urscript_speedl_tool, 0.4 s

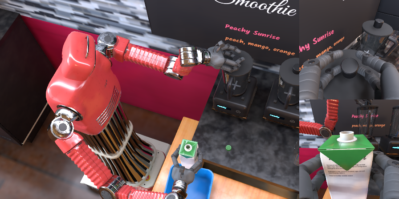R -70 1562 628, 28 10 95, 96 0 -28, 60, tips 18 -40 146, 18 36 146, -18 36 146, -18 -40 146. L 158 1386 962, 85 48 22, 25 -1 -97, 24, tips 18 20 146, 18 -20 147, -18 -22 147, -18 24 147. Camera 1757, -13 86 49, 99 15 0

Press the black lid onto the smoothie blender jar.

speedl(in_tool([0.000, 0.000, 0.000, 0.00, 0.00, 0.00]), a=5) # right
rq_move(164) # right
set_thumb([0.000, 0.000, 0.000]) # right
set_index([0.000, 0.000, 0.000]) # right
set_middle([0.000, 0.000, 0.000]) # right
set_ring([0.000, 0.000, 0.000]) # right
speedl(in_tool([0.026, 0.001, -0.015, 0.00, 0.00, 0.00]), a=5) # left
rq_move(207) # left
set_thumb([0.000, 0.000, 0.000]) # left
set_index([0.000, 0.000, 0.000]) # left
set_middle([0.000, 0.003, -0.003]) # left
set_ring([0.000, -0.005, -0.003]) # left
